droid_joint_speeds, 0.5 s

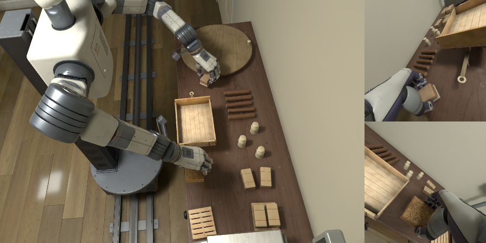R joints -24 138 -21 131 -2 -19 135, 428 -377 926, 0 0 -100, 100 2 0, 58, tips 15 10 125, 21 83 126, 4 83 125, -13 83 122, -27 80 109. L joints 50 38 -65 113 43 -66 30, 512 64 857, 0 0 -100, -79 61 0, 33, tips 15 -21 125, 21 -69 126, 4 -69 125, -13 -69 122, -28 -65 109. Torso joints 683. Base. Camera 447 -794 1861, -5 54 -84, 100 -5 -9

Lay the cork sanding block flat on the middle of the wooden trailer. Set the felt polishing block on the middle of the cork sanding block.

[-0.09, 0.21, 0.67, 0.24, 1.04, -0.33, -0.49, 0.55, -0.003, -0.001, 0.001, 0.000, 0.000, 0.000, 0.000, 0.000, 0.000, 0.000, 0.000, 0.000, 0.000, 0.000, 0.000, 0.17, -0.14, 0.10, 0.18, -0.13, -0.60, 0.62, 0.81, 0.000, 0.000, 0.000, 0.000, 0.000, 0.000, 0.000, 0.000, 0.000, 0.000, 0.000, 0.000, 0.000, 0.000, 0.000, 0.000, 0.000, 0.000, 0.000]
